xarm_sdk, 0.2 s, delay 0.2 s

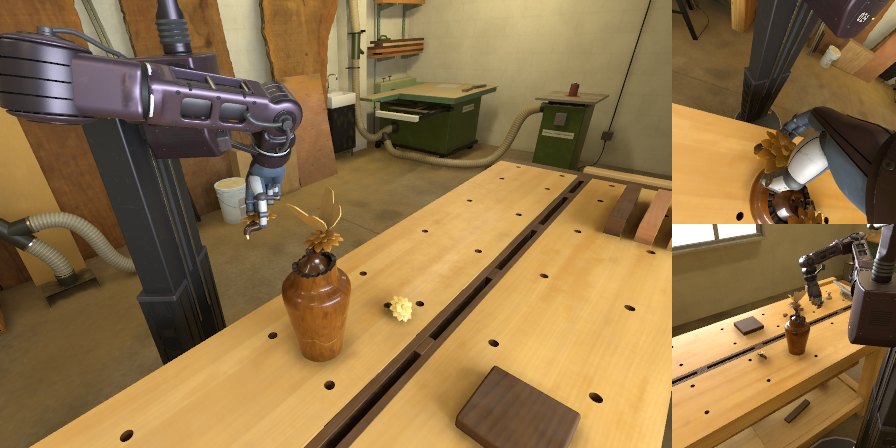R 258 -323 321, -4 -32 -95, -42 86 -28, 53, tips 13 6 104, 20 71 106, 6 72 105, -8 35 47, -18 35 43. Camera 413 -886 607, -3 88 -47, 100 1 -4
arm.set_servo_cartesian([257.8, -322.9, 320.9, -163.6, -9.5, -156.9])
arm.set_gripper_position(562)
arm.move_thumb(12.8, 6.1, 104.4)
arm.move_index(20.3, 71.4, 105.5)
arm.move_middle(5.6, 72.4, 105.5)
arm.move_ring(-8.1, 35.1, 46.8)
arm.move_little(-18.3, 34.9, 42.6)

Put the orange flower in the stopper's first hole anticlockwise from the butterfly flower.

arm.set_servo_cartesian([274.4, -301.6, 312.0, -165.0, -10.7, -139.2])
arm.set_gripper_position(404)
arm.move_thumb(13.0, 15.6, 104.2)
arm.move_index(19.2, 65.4, 105.3)
arm.move_middle(5.6, 68.3, 104.3)
arm.move_ring(-8.2, 34.8, 47.1)
arm.move_little(-18.1, 34.9, 42.6)
